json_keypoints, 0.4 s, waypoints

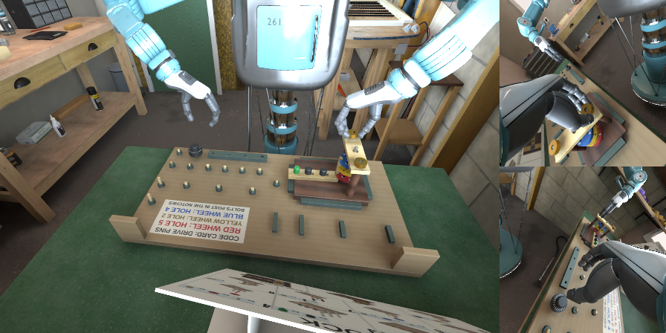R 437 -222 939, 0 0 -100, 18 98 0, 52, tips 15 13 124, 24 80 125, 7 80 125. L 479 184 949, 1 0 -100, 16 99 0, 18, tips 15 -31 124, 24 -65 125, 6 -63 125. Base. Camera 1029 9 1306, -74 -12 -66, -14 99 -3
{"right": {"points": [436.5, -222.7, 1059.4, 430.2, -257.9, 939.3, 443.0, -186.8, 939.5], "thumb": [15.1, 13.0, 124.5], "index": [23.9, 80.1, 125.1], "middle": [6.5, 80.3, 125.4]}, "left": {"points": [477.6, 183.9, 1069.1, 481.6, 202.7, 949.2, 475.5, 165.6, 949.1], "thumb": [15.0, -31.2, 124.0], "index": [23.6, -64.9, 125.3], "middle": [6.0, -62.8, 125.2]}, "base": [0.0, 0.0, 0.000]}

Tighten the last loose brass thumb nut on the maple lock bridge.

{"right": {"points": [436.3, -222.8, 1059.7, 430.1, -258.0, 939.5, 442.9, -186.8, 939.8], "thumb": [15.3, 12.1, 124.4], "index": [23.9, 80.3, 125.1]}, "left": {"points": [476.0, 183.7, 1069.1, 485.2, 189.3, 949.0, 466.0, 178.1, 949.1], "thumb": [16.0, -47.3, 119.0], "index": [22.1, -54.0, 122.1], "middle": [6.0, -54.2, 121.8]}, "base": [0.2, 0.1, 0.000]}
